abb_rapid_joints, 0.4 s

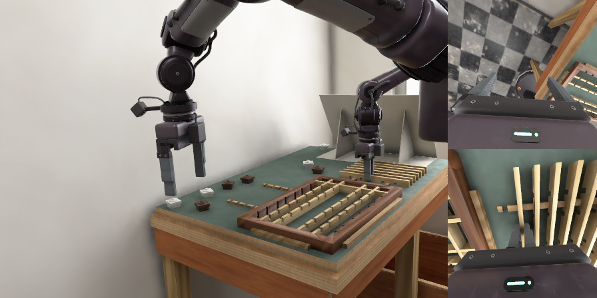R joints 94 69 -122 99 -62 -3 -60, 422 -382 45, 0 0 -100, 0 -100 0, 7. L joints 135 56 -142 99 -74 21 143, 476 373 237, 0 0 -100, 31 -95 0, 110. Torso joints 768. Base. Camera -97 867 462, 67 -71 -22, -74 -67 -8
T_ROB_R: MoveAbsJ [93.6,68.6,-121.7,99.5,-61.7,-3.4,-60.1], vmax, fine, tool0;
T_ROB_R: g_MoveTo 7.1;
T_ROB_L: MoveAbsJ [135.2,56.5,-142.2,99.1,-74.2,20.9,142.7], vmax, fine, tool0;
T_ROB_L: g_MoveTo 110.0;
Set_torso [768.4];
Set_base [0.0,0.0,0.0];

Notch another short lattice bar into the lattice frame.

T_ROB_R: MoveAbsJ [96.7,70.6,-119.9,102.1,-66.4,-2.8,-59.3], vmax, fine, tool0;
T_ROB_R: g_MoveTo 0.0;
Set_base [0.0,0.2,0.0];
